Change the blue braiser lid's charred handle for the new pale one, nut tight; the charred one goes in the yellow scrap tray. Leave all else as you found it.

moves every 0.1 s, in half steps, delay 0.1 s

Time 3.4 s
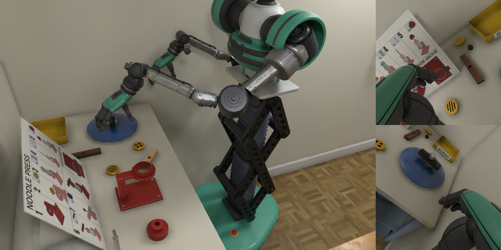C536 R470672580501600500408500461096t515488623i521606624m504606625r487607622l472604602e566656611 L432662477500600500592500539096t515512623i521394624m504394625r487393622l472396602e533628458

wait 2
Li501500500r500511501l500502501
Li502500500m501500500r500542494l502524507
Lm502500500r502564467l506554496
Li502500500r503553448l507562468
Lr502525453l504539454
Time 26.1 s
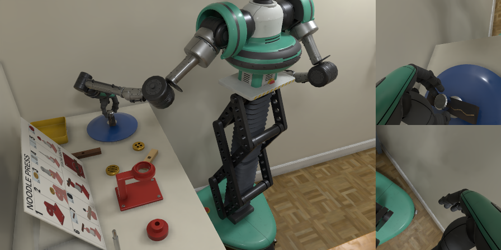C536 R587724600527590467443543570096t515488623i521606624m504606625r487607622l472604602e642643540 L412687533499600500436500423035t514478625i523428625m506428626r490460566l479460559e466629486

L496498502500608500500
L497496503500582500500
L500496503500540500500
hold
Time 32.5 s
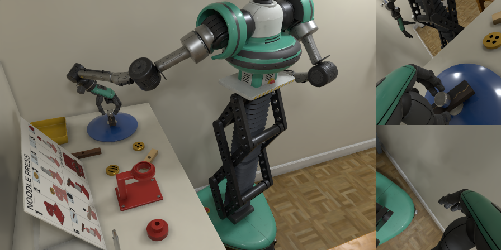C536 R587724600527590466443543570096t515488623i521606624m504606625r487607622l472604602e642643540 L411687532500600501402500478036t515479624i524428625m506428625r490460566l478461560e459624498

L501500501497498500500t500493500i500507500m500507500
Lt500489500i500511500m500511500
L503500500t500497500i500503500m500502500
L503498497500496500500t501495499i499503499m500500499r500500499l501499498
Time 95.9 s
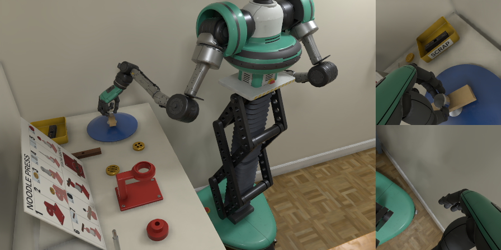C536 R587724600527590466443543570096t515488623i521606624m504606625r487607622l472604602e642643540 L412686532500600499594500534021t516471624i524434625m506435625r490460565l479461559e493648479

L500500497501590501500t501476491i498515495m500515494r500500497
L500498497503602500500m500514495r500500497l501500498
L500498497501606499500l500500498
L500498497501606501500r500500497l500500498
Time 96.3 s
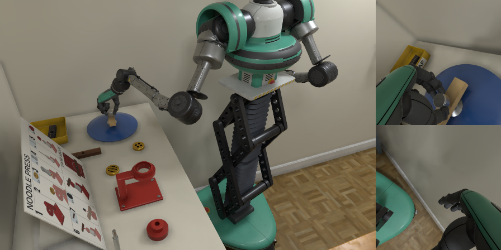C536 R587724600527590466443543570096t515488623i521606624m504606625r487607622l472604602e642643540 L412686532500600499595499470019t516470623i524435625m506436625r490460562l479460556e495639465

L501498496501604501500
L501498496503604500500r500499497l500499498
L500498497501604499500
L500498497503606500500
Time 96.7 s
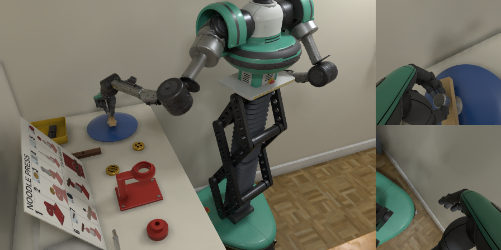C536 R587724600527590466443543570096t515488623i521606624m504606625r487607622l472604602e642643540 L412686533500600499548499412019t516469623i524435625m506436625r490459559l478459554e487623457

L500498497503608500500t500477491r500499498l500499498
L500498500501610499500
L500498500501610499500
L499498499501610499500
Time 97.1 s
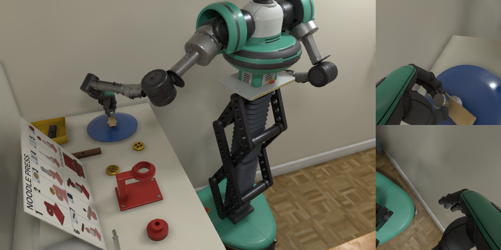C536 R587724600527590466443543570096t515488623i521606624m504606625r487607622l472604602e642643540 L412686532499600500473500404019t515470623i524436625m506436625r490458557l478458552e474620467

L497498500500608500500t501476491i498513496r500499499
L499496501500606500500
L499496501501606501500
L497496503501606501500
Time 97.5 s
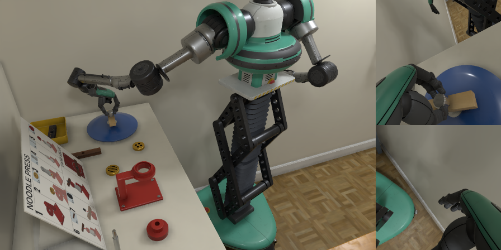C536 R587724600527590466443543570096t515488623i521606624m504606625r487607622l472604602e642643540 L412686532500600501409500458019t515470623i524435625m506436625r490457556l478458551e460622491

L497496503499606501500
L497496503499606501500
L496496502499582501500
L496496502500542500500
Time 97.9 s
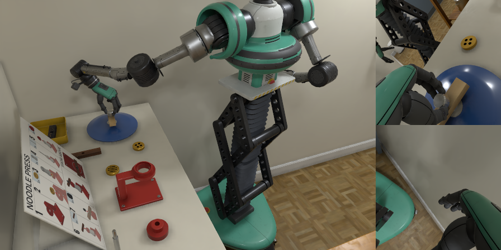C536 R587724600527590466443543570096t515488623i521606624m504606625r487607622l472604602e642643540 L411686532501600501402501522019t515469623i524435625m506436625r490457556l478458551e457621501

hold
hold
L496496502500500503500
hold
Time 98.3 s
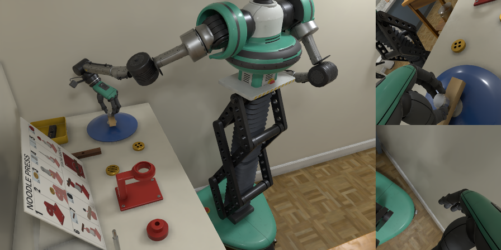C536 R587724600527590466443543570096t515488623i521606624m504606625r487607622l472604602e642643540 L411686532501600500405501532019t514469623i524435625m506435626r490457556l478458551e457621504

hold
L497496500500498503500t500488497i499508498m500508497
L497496500500496503500t500501500i500501500m500501500
L497496500500486503500i500499500m500499500
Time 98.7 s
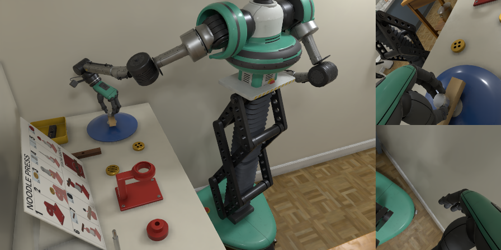C536 R587724600527590466443543570096t515488623i521606624m504606625r487607622l472604602e642643540 L411686532501600500405501532020t514470624i524435625m506435626r490457556l478458551e457621503

L499498501500474503500t500501500i500498500m500499500
L499500501500450503500t500502499i500498499m500499499
L500500500501418501500t500503500i500498500m500499499
L501502499500398500500t501506501i499495500m500495499r500500503l501502502
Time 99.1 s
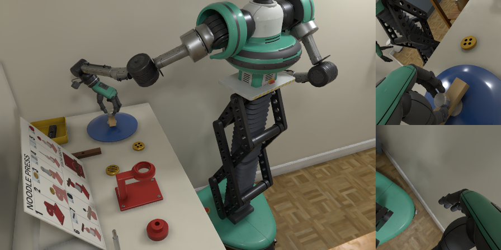C536 R587724600527590466443543570096t515488623i521606624m504606625r487607622l472604602e642643540 L411686532499600499400499506025t514471623i524431625m506432626r490457556l478458551e457621501

L503500497500392500500t501506501r500501504l500501503
L503500497500390500500i500498500m500497500r500502507l501502506
L503498497501390501500
L501498499501390501500r500500504l500500503
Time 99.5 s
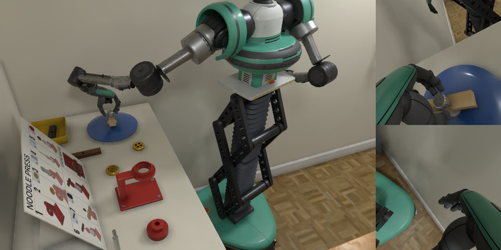C536 R587724600527590466443543570096t515488623i521606624m504606625r487607622l472604602e642643540 L411686532499600498424499434035t515477624i524427626m506427625r490459561l478460556e462622487

L503498500500390500500r500500502l500500502
L501498501500392500500r500500502l500500502
L501498501501392501500
L500498500501394501500r500500502
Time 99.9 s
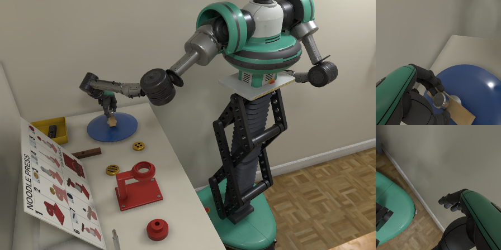C536 R587724600527590466443543570096t515488623i521606624m504606625r487607622l472604602e642643540 L412686532500600498492498400035t515478624i524428626m506428626r490459565l478461559e473620467

L501498499501398501500
L501496501499404501500
L503498503499408501500
L502498504500408500500r500501500
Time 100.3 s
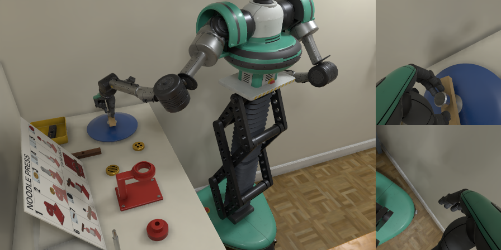C536 R587724600527590466443543570096t515488623i521606624m504606625r487607622l472604602e642643540 L412686532501600498566498425035t515478624i524428626m506428626r490459566l478461559e486620456

L502500504500406500500
L500500506499402501500
L500500506499396501500
L500498506499392501500
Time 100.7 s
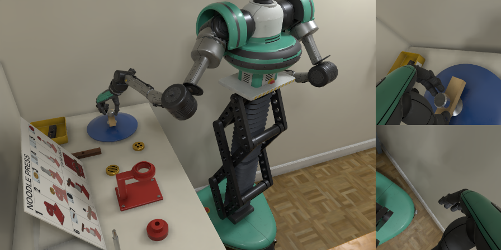C536 R587724600527590467443543570096t515488623i521606624m504606625r487607622l472604602e642643540 L412686532501600500597499476035t515478624i524428626m506428626r490460566l478461559e490629460

L500498506497392500500
L500498506497414500500
L502498504499456499500
hold
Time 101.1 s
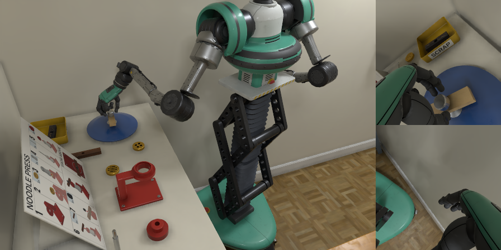C536 R587724600527590466443543570096t515488623i521606624m504606625r487607622l472604602e642643540 L412685533500600501590499543035t515478624i524428626m506428626r490460566l478461559e488643476

hold
hold
L500500500497500500500t500495501i500506500m500506500
L501502501497502500500t500490501i500512500m500512500
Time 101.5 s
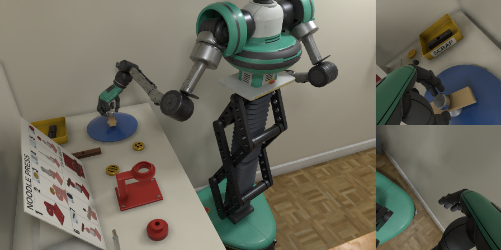C536 R587724599527590466443543570096t515488623i521606624m504606625r487607622l472604602e642643540 L412685533501600501590499543035t515478624i524428626m506428626r490460566l478461559e488643476

Lt500496499i499503499m500502499
L501502499500502500500t501487496i499506498m500506497r500499498l501500498
L504504498500510500500t502480492i498509496m500509495r500500497
L503502500500524500500t503475491i498513496m500513495l501500497
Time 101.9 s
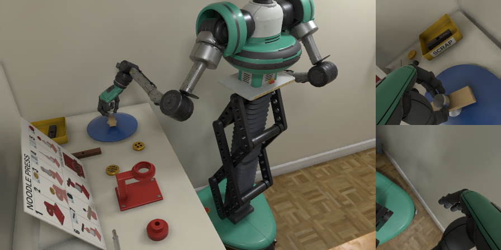C536 R587724600527590466443543570096t515488623i521606624m504606625r487607622l472604602e642643540 L412686533500600500591500542022t515471623i524434625m506433625r490460565l479461558e488643476

L501500499500550500500t502477492i498513496r500500497
L501500496500578500500t501478492i498514496r500500497l500500498
L501500496500598500500t500478492r500500497l500500498
L503500494503604500500i498513496r500500497l500500498
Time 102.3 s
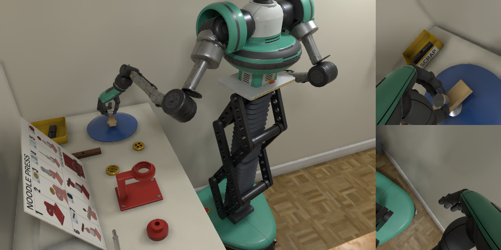C536 R587724600527590466443543570096t515488623i521606624m504606625r487607622l472604602e642643540 L413686533500600498600499491019t517469623i524435625m506434624r491460561l479460555e491635464

L501500493503604500500t499478492r500500497l500499498
L500500494503604500500
L500500494501604501500r500499498l500499498
L498500493501604501500
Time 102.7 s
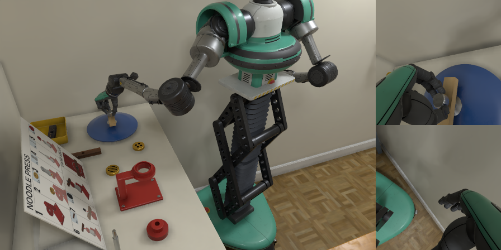C536 R587724600527590466443543570096t515488623i521606624m504606625r487607622l472604602e642643540 L413686533500600499573499431019t517469623i524435625m506434624r491460559l479460553e488623456

L497500494501604501500
L498500496503604500500t498479492m500513495r499499499l500499499
L499500499501602499500
L499500499501602499500
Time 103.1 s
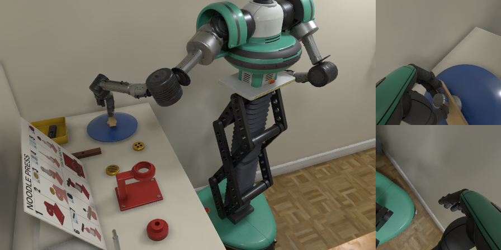C536 R587724600527590466443543570096t515488623i521606624m504606625r487607622l472604602e642643540 L413686532499600500507500400019t516468623i524435625m506434625r490459557l478459552e478616460

L497500500501602499500r500499499
L497500500503602500500
L496500502501604501500
L497500503500606500500
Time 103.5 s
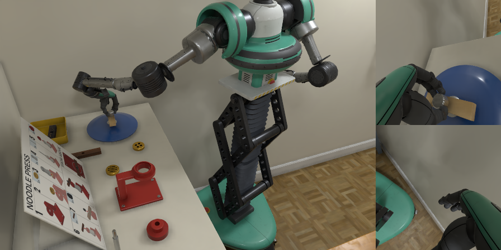C536 R587724600527590467443543570096t515488623i521606624m504606625r487607622l472604602e642643540 L412686532499600501439500421019t514469623i524436625m506434625r490458556l478458551e466616474

L499498504499608499500
L497498506500606500500
L497498506499606501500
L499498507499606501500
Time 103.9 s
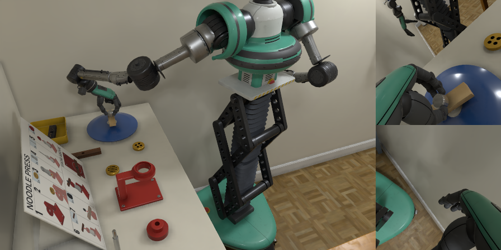C536 R587724600527590467443543570096t515488623i521606624m504606625r487607622l472604602e642643540 L411687532500600502400500494019t514469623i524436625m506434625r490458556l478458551e457621498

L499496507499584501500
L499496504499544499500
hold
hold
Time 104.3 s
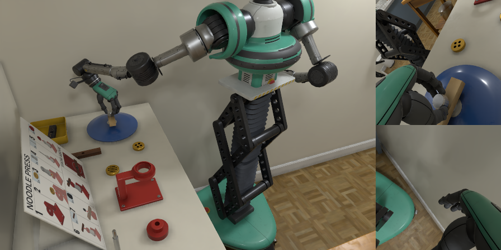C536 R587724600527590466443543570096t515488623i521606624m504606625r487607622l472604602e642643540 L411686532501600501405501532019t514469623i524436625m506434625r490458556l478458551e456620503

hold
L502498504500498503500t501488497i499506499m499507498
L502498504500496503500t500499500i500501500m500501500
L502498504499488501500t500501500i500499500m500499500
L500498503499474501500t500501500i500499500m501498500
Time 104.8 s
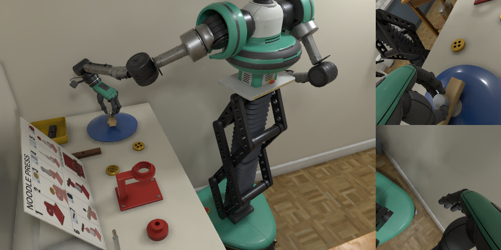C536 R587724600527590466443543570096t515488623i521606624m504606625r487607622l472604602e642643540 L411686532500600501405500530022t515471624i524435625m506433625r490458556l478458551e457621502

L500500503499450501500t500502499i500498499m500498499
L500500500500420500500t500502500i500498500m500497500
L501502499500400500500t500506500i499495500m500496500r500500503l500502502
L501500496500394500500i499495500m500498500r500501504l501502503
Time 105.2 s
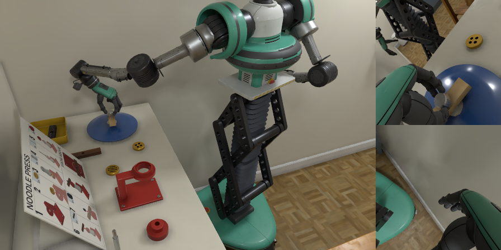C536 R587724600527590466443543570096t515488623i521606624m504606625r487607622l472604602e642643540 L411686533499600500401499487027t515473623i524432625m506430625r490458556l478458551e458622496

L503500497500394500500t500505501i500497500m500499500r500503505l501502506
L503498497500392500500r500501506
L503498497500392500500
L503498497500392500500r500499503l500500502
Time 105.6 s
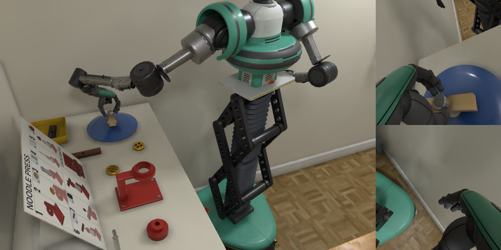C536 R587724600527590466443543570096t515488623i521606624m504606625r487607622l472604602e642643540 L412687532499600499431499428035t514478624i524428625m507428625r490460562l479461557e463620481

L501500499500392500500r500500502l500500502
L501500499500392500500
L501498499501396501500
L501498499500398503500r500500501
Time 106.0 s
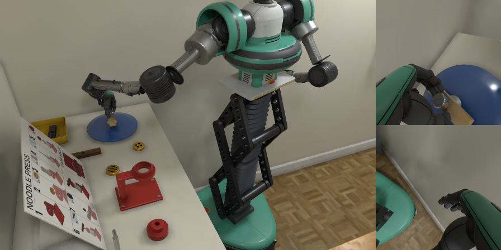C536 R587724600527590466443543570096t515488623i521606624m504606625r487607622l472604602e642643540 L412686532501600498511498401035t514479624i524428625m507428625r490460565l479461559e478616460

L501498501499402501500
L502498504500406500500
L502500504500408500500
L502502504499404501500
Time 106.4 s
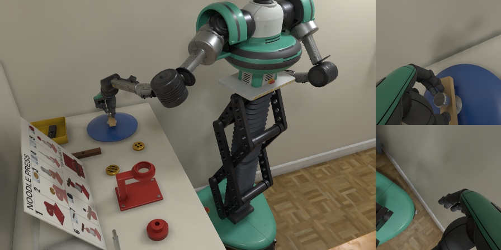C536 R587724600527590466443543570096t515488623i521606624m504606625r487607622l472604602e642643540 L413686532502600499566498425035t514479624i524428625m507428625r490460566l479461559e483615455

L500500506499398501500
L500500506499396501500
L500500506497394500500
L500500506497392500500
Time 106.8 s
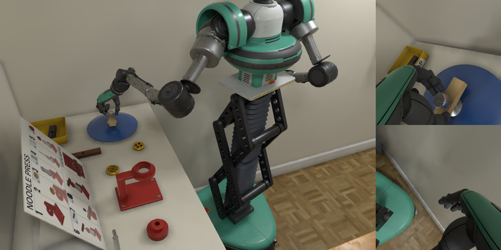C536 R587724600527590467443543570096t515488623i521606624m504606625r487607622l472604602e642643540 L413686533501600501599499486035t514479624i524428625m507428625r490460566l479461559e488629461

L500498506497414500500
L502498504497456500500
hold
hold
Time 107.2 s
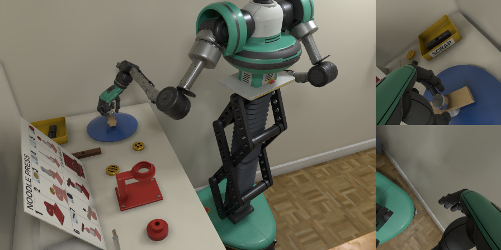C536 R587724600527590466443543570096t515488623i521606624m504606625r487607622l472604602e642643540 L412686534500600501590500544035t514479624i524428625m507428625r490460566l479461559e485639473

hold
L500500500499502499500t501494500i500505500m500505500
L500502500t501488500i500510500m500511500
L500502497499502499500t500494500i500506500m500505500
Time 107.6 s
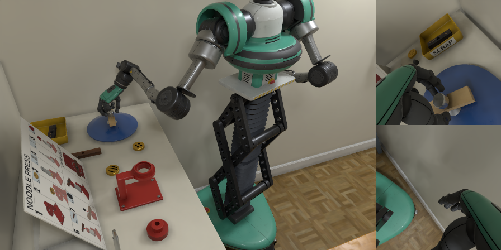C536 R587724600527590466443543570096t515488623i521606624m504606625r487607622l472604602e642643540 L413686533500600500590500543034t515478624i524429625m507429625r490460566l479461559e485639473

Lt500495499i499500500m500501499r500500499l500500499
L503502497500510500500t501487495i499503498m499505497r500500497l500500497
L501502499500524500500t502480492i498507497m499508496l501500497
L500500497500550500500t501486495i499506498m500507497r500500497
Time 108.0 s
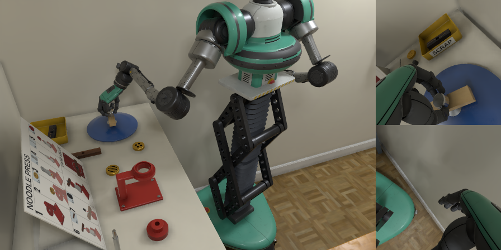C536 R587724600527590466443543570096t515488623i521606624m504606625r487607622l472604602e642643540 L413686533501600500592500538021t516469624i524433625m506433625r490460564l478461558e485638471

L498500496500582500500t500485495i499508498m500507497r500500497l501499498
L500500494501602499500t500483494i499509497m500508497l500500498
L500498494503608500500t500480492i499510497m500509497r500500497l500500498
L500498494501608501500r500500497l500500498
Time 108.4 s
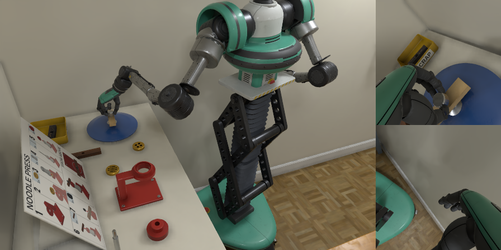C536 R587724600527590466443543570096t515488623i521606624m504606625r487607622l472604602e642643540 L413687533501600499598498479020t517468623i524433624m506434624r490460561l479460555e488626459

L500498494501604501500t500478492i498514496m500512496l500499498
L498498496501602501500r500499497l500499498
L498498496503600500500
L498500496503600500500
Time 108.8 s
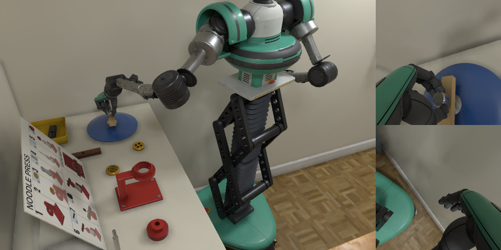C536 R587724600527590466443543570096t515488623i521606624m504606625r487607622l472604602e642643540 L413687533500600498565498424019t517467623i524433625m506433624r491460558l479460553e483614455

L499500499503602500500t499479492r499499499l500499499
L500498500503600500500
L500498500501594499500
L500500500501594499500r500499499
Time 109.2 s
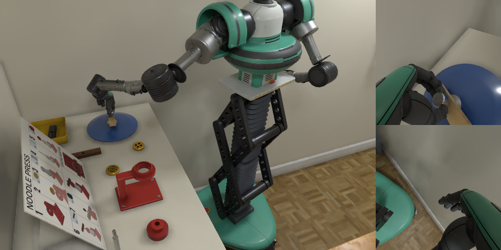C536 R587724600527590466443543570096t515488623i521606624m504606625r487607622l472604602e642643540 L412687532499600499490499400019t514468623i524434624m506433625r490458557l478458551e471613465

L501502499500598500500
L500500503501604501500
L499498504500606500500
L500498506500608500500t504478492i498511497r500499500
